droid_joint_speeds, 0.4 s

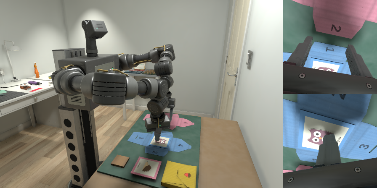R joints 99 31 -106 107 -64 10 47, 492 -154 42, -6 24 -97, -86 -50 -7, 0. L joints 104 4 -106 97 -69 13 94, 489 8 74, -1 -8 -100, 100 0 -1, 64. Torso joints 643. Base. Camera 673 -869 521, -33 89 -32, 94 34 -1

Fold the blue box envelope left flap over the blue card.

[-0.16, 0.27, 0.12, 0.17, 0.17, -0.21, 1.05, 1.00, -0.17, -0.24, -0.14, -0.25, -0.02, -0.09, -0.01, 1.00, -0.001, 0.000, 0.000, 0.000]
